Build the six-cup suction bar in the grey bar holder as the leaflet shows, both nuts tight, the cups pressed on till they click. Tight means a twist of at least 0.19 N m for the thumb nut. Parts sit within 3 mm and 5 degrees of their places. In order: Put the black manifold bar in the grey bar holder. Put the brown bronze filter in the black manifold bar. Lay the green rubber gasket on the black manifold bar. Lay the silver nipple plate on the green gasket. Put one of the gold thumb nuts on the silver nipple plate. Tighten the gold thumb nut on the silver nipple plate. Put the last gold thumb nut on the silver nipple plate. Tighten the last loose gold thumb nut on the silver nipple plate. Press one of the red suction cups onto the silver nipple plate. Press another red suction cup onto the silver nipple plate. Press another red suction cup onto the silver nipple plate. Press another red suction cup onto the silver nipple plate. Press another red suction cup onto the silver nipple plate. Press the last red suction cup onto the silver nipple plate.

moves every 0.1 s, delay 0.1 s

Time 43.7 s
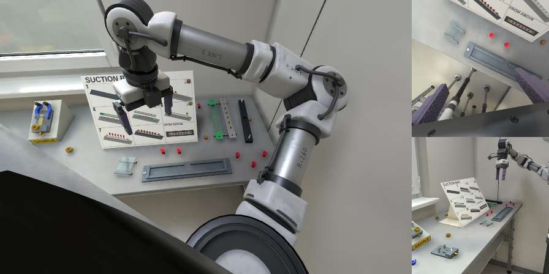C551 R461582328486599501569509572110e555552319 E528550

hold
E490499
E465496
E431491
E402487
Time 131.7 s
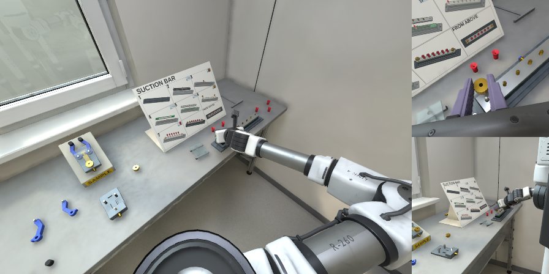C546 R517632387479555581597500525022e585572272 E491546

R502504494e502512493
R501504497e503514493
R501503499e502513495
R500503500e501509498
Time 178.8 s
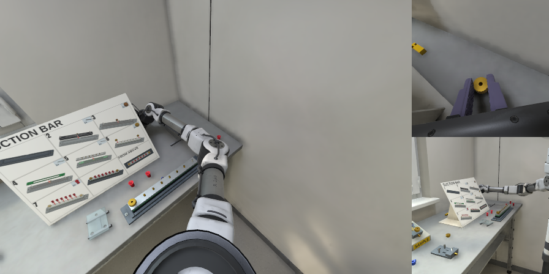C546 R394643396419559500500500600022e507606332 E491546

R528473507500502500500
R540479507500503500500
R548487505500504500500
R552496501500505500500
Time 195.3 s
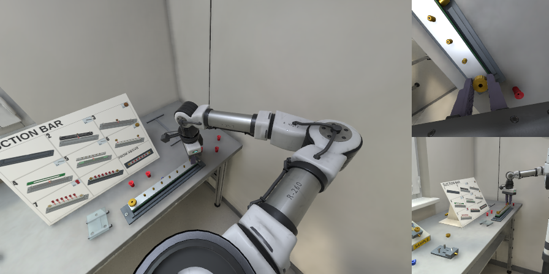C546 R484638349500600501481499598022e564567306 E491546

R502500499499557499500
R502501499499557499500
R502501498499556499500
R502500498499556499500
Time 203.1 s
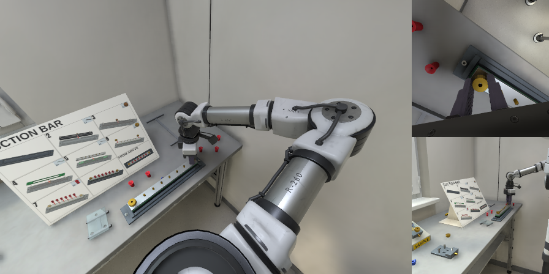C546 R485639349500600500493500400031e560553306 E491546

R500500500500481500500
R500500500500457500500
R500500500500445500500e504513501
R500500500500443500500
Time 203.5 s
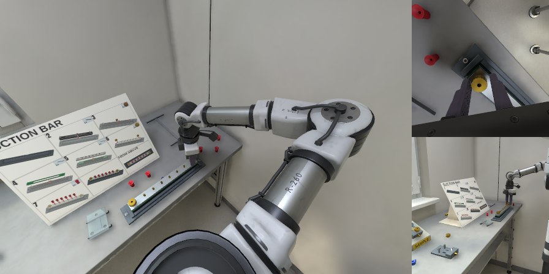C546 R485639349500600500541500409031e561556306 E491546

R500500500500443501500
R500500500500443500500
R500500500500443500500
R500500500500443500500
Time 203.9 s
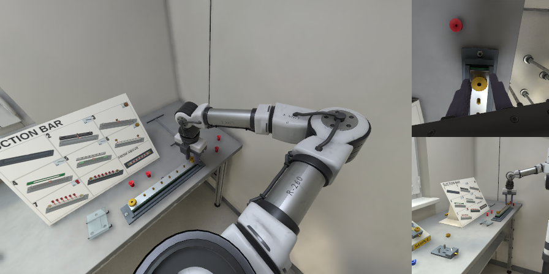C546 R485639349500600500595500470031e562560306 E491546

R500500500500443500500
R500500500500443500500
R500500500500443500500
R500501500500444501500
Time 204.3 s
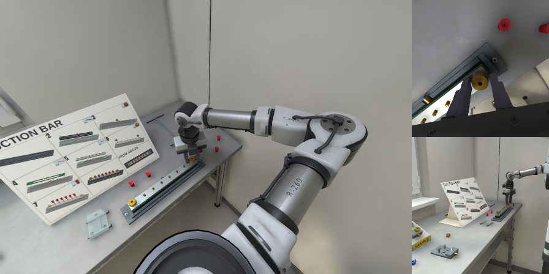C546 R485639349500600500586500550031e563562306 E491546

R500500500500444501500
R500500500500443500500
R500500500500443500500
R500500500500443500500
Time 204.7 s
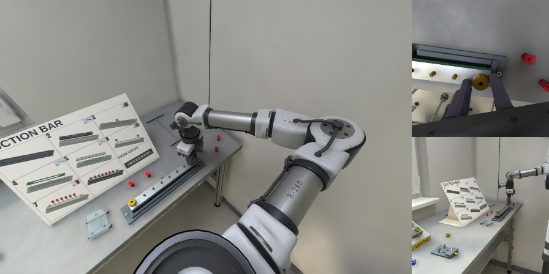C546 R485639349500600500521500598031e564565306 E491546

R500500500500443500500e502509500
R500500500500443500500
R500500500500444500500
R500500500500444500500
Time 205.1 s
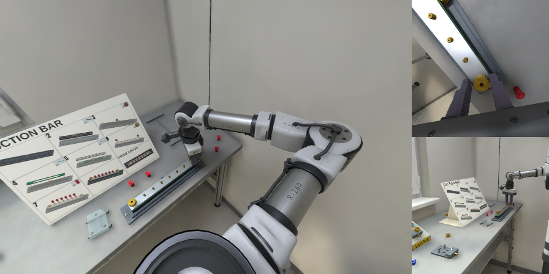C546 R485639349500600500442500582031e564568306 E491546

R499500500500443500500
R500500500500443500500
R500500500499443500500
R500500500499443500500
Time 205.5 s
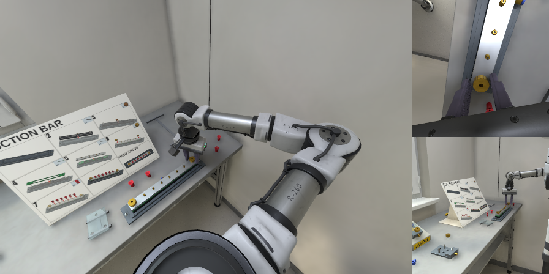C546 R485639349500600500401500512031e564569306 E491546

R500500500500443501500
R500500500500447501469
R500500500500466500500
R500500500500485500500
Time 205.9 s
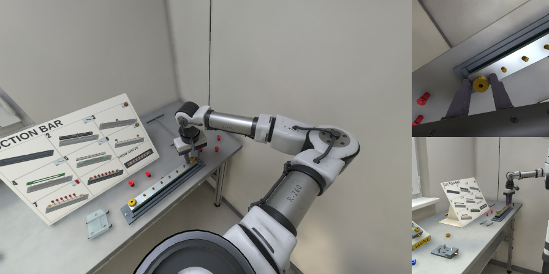C546 R485639349500600500417500444024e565571306 E491546

hold
hold
hold
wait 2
R500500500500523500500
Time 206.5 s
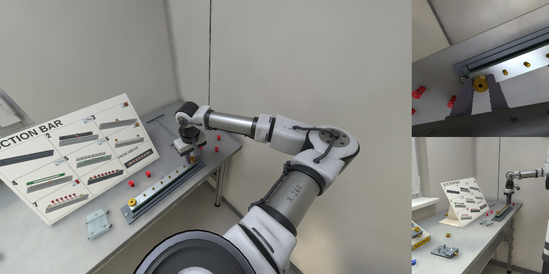C546 R485639349500600500417500445024e565571306 E491546

R500501500500547499500
R500501500500556499500e499499501
R500500500500556499500
R500500500500557500500
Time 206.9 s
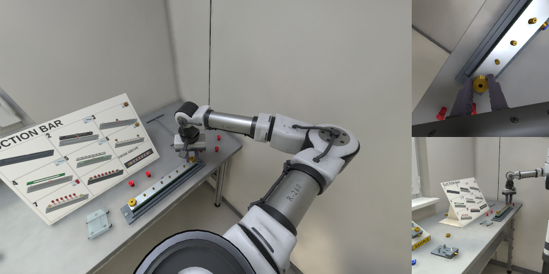C546 R485639349500600500401500512024e565570306 E491546

R501500500500557500500
R501501500500557499500
R501501500499557499500
R501500500499557499500
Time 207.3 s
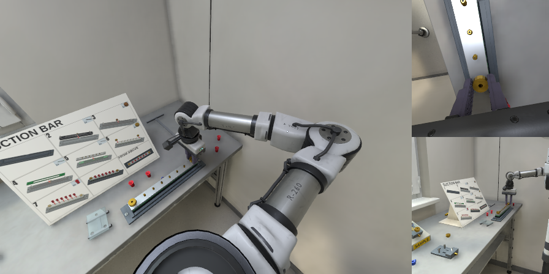C546 R484639349500600500442500582024e564568307 E491546

R502500499500557499500e501497499
R502500499500557499500
R502501499499557499500
R502501499499557499500
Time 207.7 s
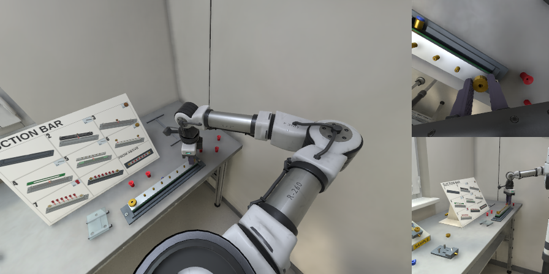C546 R484639349500600501522499598024e564566307 E491546

R502501498499557499500
R502501498499557500500
R502501498499557499500
R501501498499557499500
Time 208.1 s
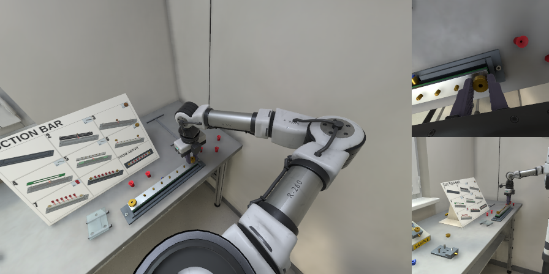C546 R485639350499600501587500549024e563563306 E491546

R501501498499557499500
R501501498499557499500
R501501497499556499500e497495501
R500501497499556499500
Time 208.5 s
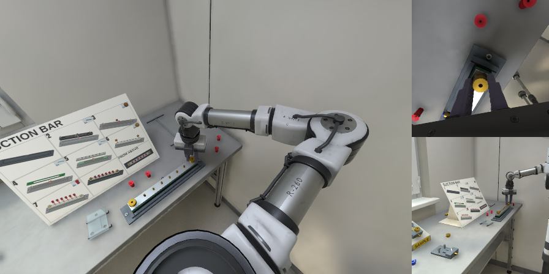C546 R485639350500600501592501460024e563560306 E491546

R500500497499557499500
R500500497499557500500
R500500498499557500514
R500500498499557500507e497493500
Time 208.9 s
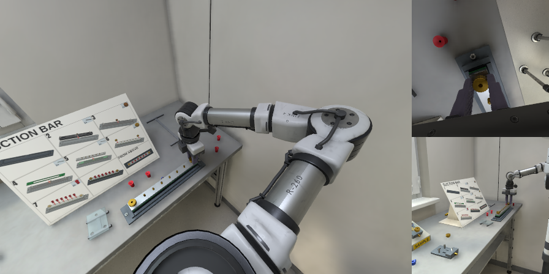C546 R485639349500600501541501409024e562556306 E491546

R499500498499553499500
R500500499500535499500
R500500500500511500500
R500500500500480500500
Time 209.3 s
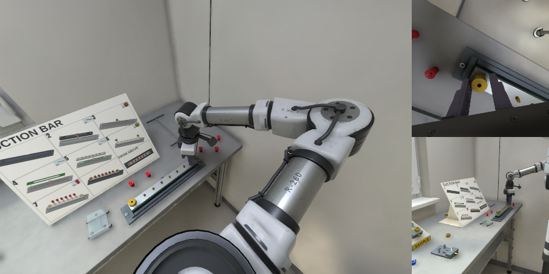C546 R485639349500600500492500400031e561554306 E491546

R500500500500456500500
R500500500500445500500
R500500500500443501500
R500500500500443501500
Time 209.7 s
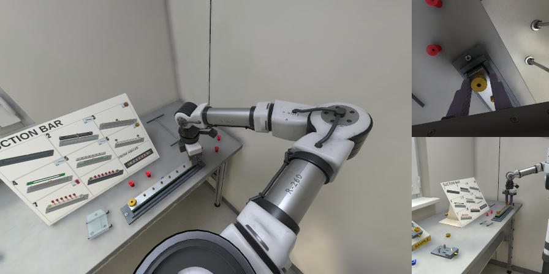C546 R485639349500600500560500420031e562557306 E491546

R500501500500443500500
R500500500500444500500
R500500500500444500500e502511501
R500500501500443500500
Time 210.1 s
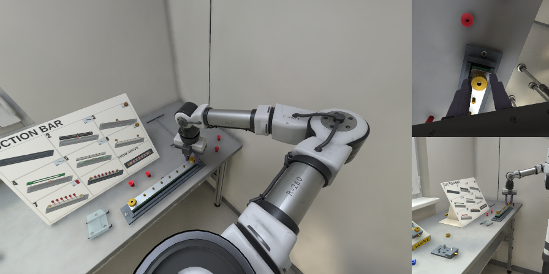C546 R485639349500600500599500489031e563561306 E491546

R500500500500443500500
R500500500500443501500
R500500500500443501500
R500500500500443500500
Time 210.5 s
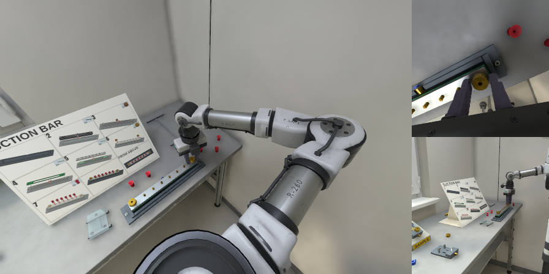C546 R485639349500600500574500567031e564564306 E491546

R500500500500443500500
R499500500500443500500
R500500500500444501500
R500500500500444501500
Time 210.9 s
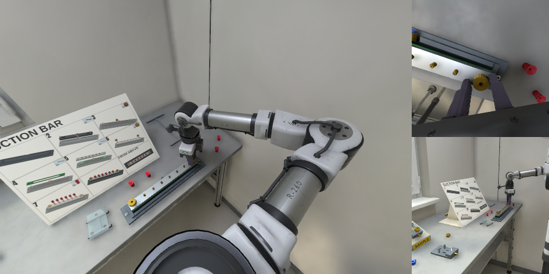C546 R485639349500600500501500600031e564566306 E491546

R500500500500443500500
R500500500500443500500
R500501500500443500500
R500500500500443500500
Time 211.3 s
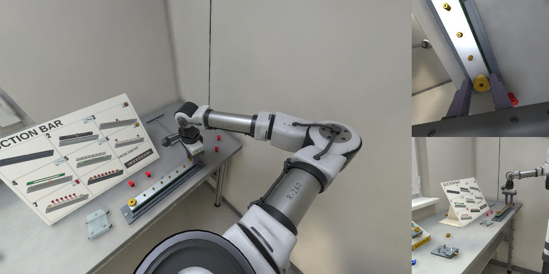C546 R485639349500600500427500568031e564568306 E491546

R500500500500443500500
R500500500500444500500
R500500500500444500500
R500500500500443501500
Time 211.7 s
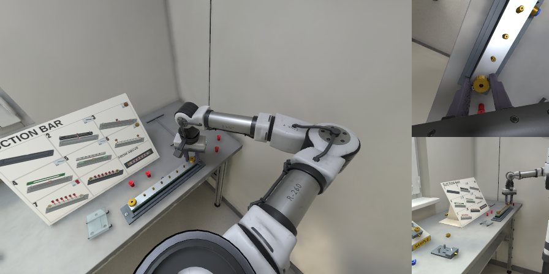C546 R485639349500600500400500492031e564569306 E491546

R500500500499447501469
R500500500500465500500
R499500500500489499500
R500500500500517500500e500501500
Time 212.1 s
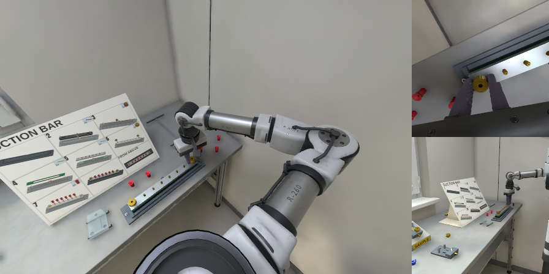C546 R485639349500600500417500444023e565570307 E491546

R500500500500539500500
R500500500500550500500
R500500500500552500500
R500500500500552499500e499499501
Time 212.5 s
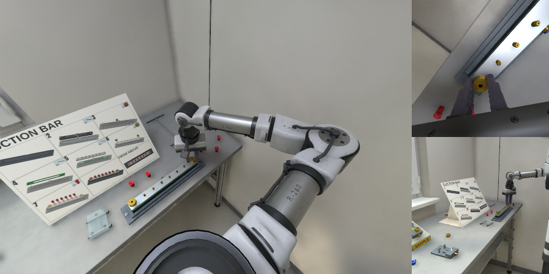C546 R485639349500600500400500506022e565570306 E491546

R501500500500552499500
R501500500500552499500
R501500500500552499500
R501500500500552499500
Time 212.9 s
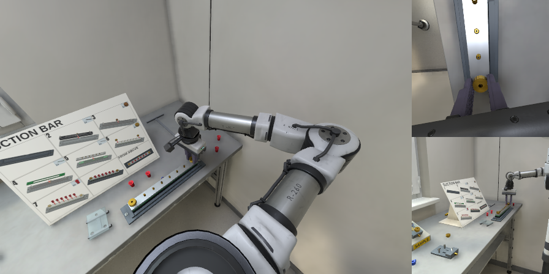C546 R485639349500600500432499573022e564569306 E491546

R502500499499552499500
R502500499499552499500
R502500499499551499500
R502500499499551499500
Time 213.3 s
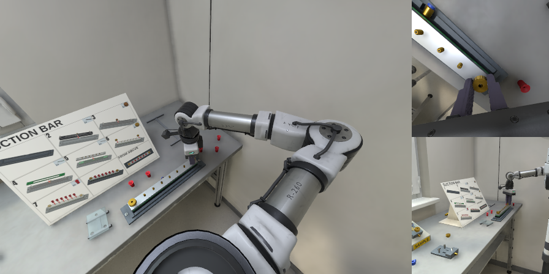C546 R484639349499600501500499600022e564566306 E491546

R502500498499552499500e500498500
R502500498499552499500
R502500498499548499500
R502500498499531499500
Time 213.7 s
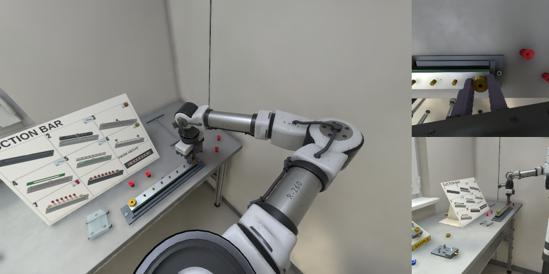C546 R484639350499600501568500574022e564565306 E491546

hold
hold
hold
R502500497499522499500
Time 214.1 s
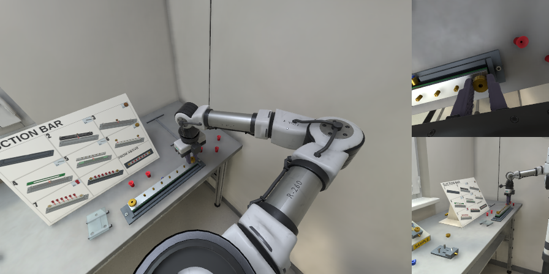C546 R484639350499600501575500566022e564565306 E491546

R502500497498545499500
R501500497498554499500
R501500497499555499500
R501500497499555499500
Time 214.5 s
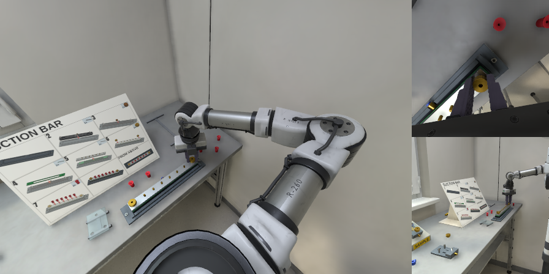C546 R485639349499600501600501501022e563562306 E491546

R501500497499555499500
R500500497499555499500
R500500497499555499500e497494501
R500500497499555499500
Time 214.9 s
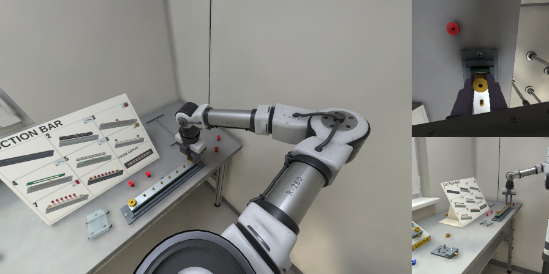C546 R485639349500600501562501422022e562559306 E491546

R500500498499556500500
R500500498499556500500
R500500500500482500500
hold
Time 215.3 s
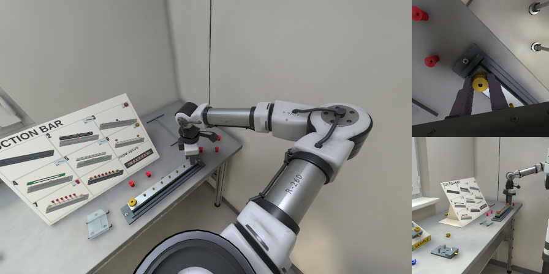C546 R485639349500600501528501404024e562557306 E491546

hold
hold
hold
R500500500500505500500
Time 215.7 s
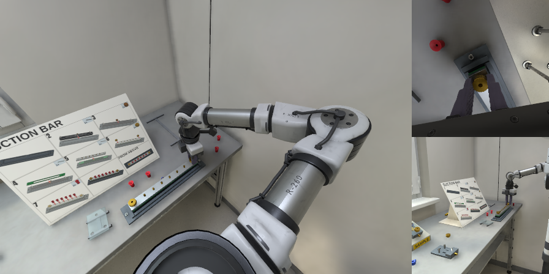C546 R485639349499600500551501414022e562558306 E491546

R500500500500510500500
R500500500500509500500
hold
R501500500500503500500
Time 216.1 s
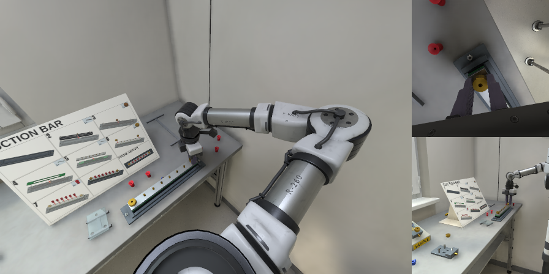C546 R485639349500600501543501410022e562557306 E491546

hold
R501500500500502500514
R500500500500502500511
hold
hold
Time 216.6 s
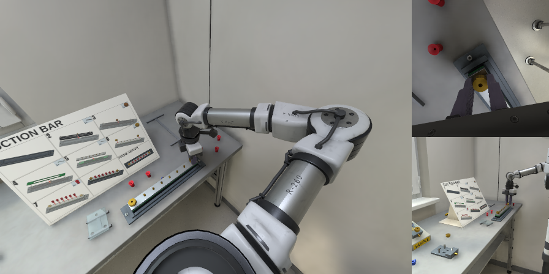C546 R485639349499600501542501409034e562557306 E491546

R500498500500499500500
R500490500500492500500
R500483500500483500500
R500486500500467500500
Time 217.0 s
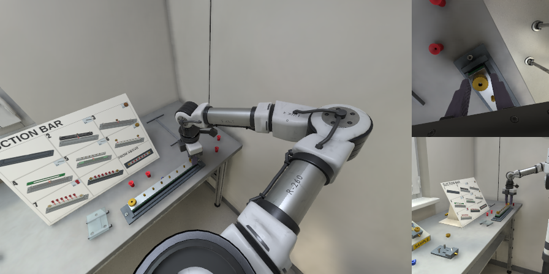C546 R485637349500600500549501413033e562556305 E491546

R500493500500453500500
R500498500500447500500
R500498500501445500500
R500498500501445500500e504513500
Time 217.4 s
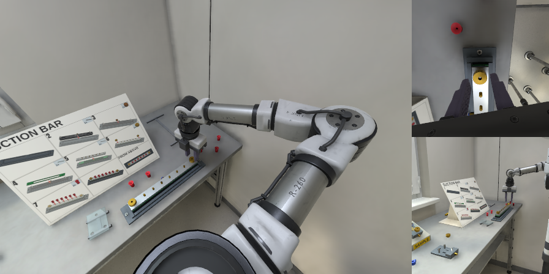C546 R485634349500600500593501462033e563558305 E491546

R499497501501448500500
R496489505502465500500
R491481510505482501500
R485483517508489502500
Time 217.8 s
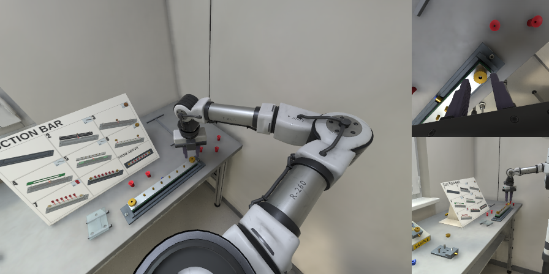C546 R484630351499600503597500523033e563560305 E491546

R481490523511488503500
R478497528512487504500
R476502530512486504500
R474506531512486505500
